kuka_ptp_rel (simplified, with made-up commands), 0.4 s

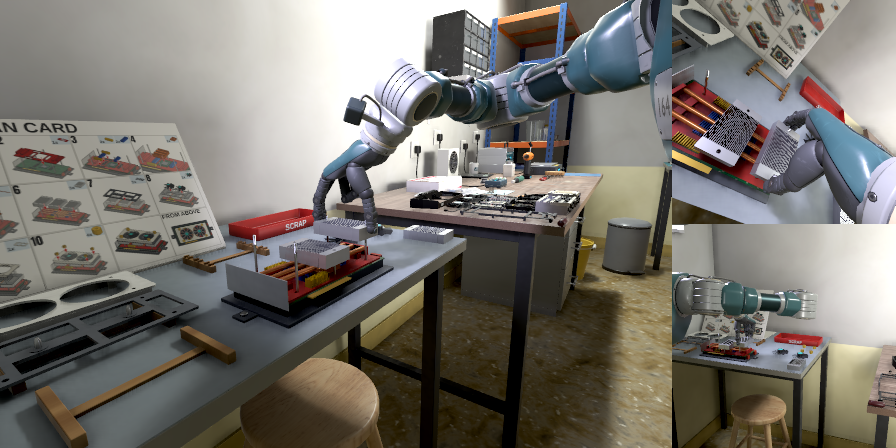R joints 77 54 -86 130 42 -89 87, 473 -130 84, 0 -2 -100, 98 -18 0, 89, tips 15 -4 124, 24 100 125, 6 100 125, -10 43 56, -22 42 51. Torso joints 593. Base. Camera 202 399 213, 47 -86 -22, -88 -47 -3

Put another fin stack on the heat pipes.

PTP_REL {A1 -1.12, A2 -0.07, A3 -0.60, A4 -0.40, A5 -1.49, A6 0.74, A7 0.30}
GRIP(74.3)
